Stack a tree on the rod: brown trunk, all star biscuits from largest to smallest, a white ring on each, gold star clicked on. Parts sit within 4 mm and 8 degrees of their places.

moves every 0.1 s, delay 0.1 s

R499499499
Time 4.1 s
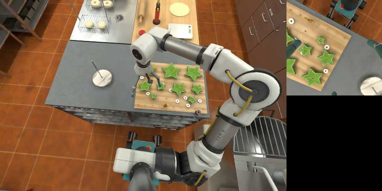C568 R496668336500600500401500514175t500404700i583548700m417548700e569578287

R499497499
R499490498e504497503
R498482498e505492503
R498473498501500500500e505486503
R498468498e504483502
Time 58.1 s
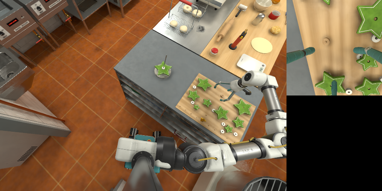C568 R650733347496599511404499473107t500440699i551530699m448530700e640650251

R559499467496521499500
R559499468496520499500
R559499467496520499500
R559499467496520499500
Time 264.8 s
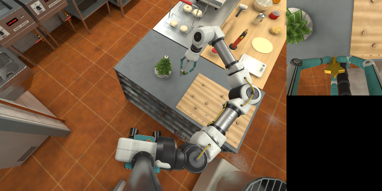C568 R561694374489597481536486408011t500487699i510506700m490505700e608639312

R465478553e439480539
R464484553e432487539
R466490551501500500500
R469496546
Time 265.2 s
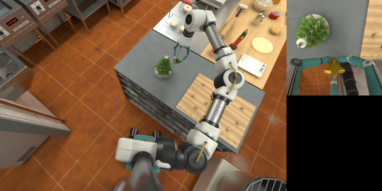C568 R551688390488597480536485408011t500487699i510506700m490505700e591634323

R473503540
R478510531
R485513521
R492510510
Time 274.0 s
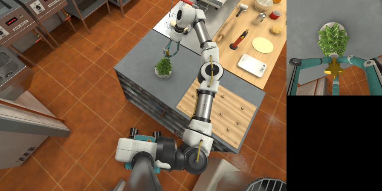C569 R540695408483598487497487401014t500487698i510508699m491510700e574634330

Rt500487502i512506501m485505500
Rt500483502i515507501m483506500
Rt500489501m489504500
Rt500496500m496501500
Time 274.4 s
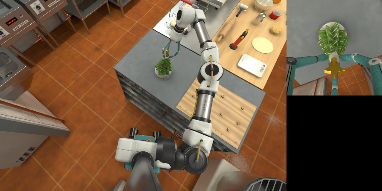C568 R540695408482598487497486401046t500470699i524515699m475516699e574634330

R499497499
R499486499
R499472498
R498458497
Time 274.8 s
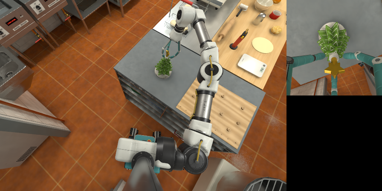C569 R540694408483598487497486401050t500468699i527516699m473516699e573634330

R498452493t500497500i503501500m497502500
R498456481t500491500i508504500m492504500
R500465465t500486500i512507500m488507500
R502474450
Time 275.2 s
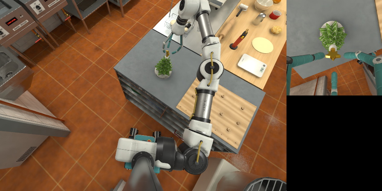C569 R540678405483598487497487401063t500462699i532519699m467519699e577625327

R503480441m495503500
R501486442i502501500
R500490450
R498493467
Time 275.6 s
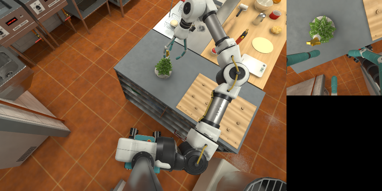C568 R541672389483598488497487401079t500454699i539523699m460523699e592621319

hold
R497498494
R498499498
hold
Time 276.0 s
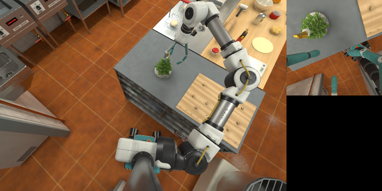C568 R541671381483598487497487401079t500454699i540523699m460523699e597620315

hold
hold
hold
hold
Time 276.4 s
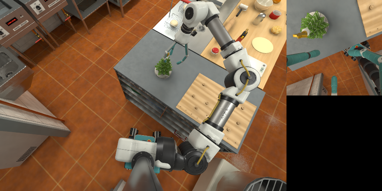C568 R541671381482598487497486401079t500454699i540523699m460523699e597620315

hold
hold
hold
hold
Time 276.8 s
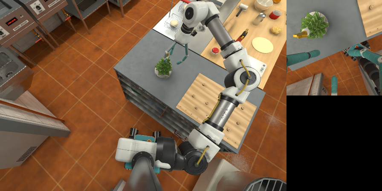C568 R541671381482598487497486401079t500454699i540523699m460523699e598620315

done
